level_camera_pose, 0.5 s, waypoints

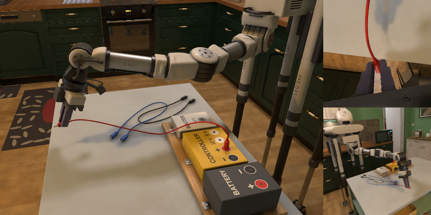R -307 463 735, -36 93 -6, 53 15 -83, 13. Base. Camera 544, 0 49 87, 100 0 0
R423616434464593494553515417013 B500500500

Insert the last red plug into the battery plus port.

R442574425459590516578543455000
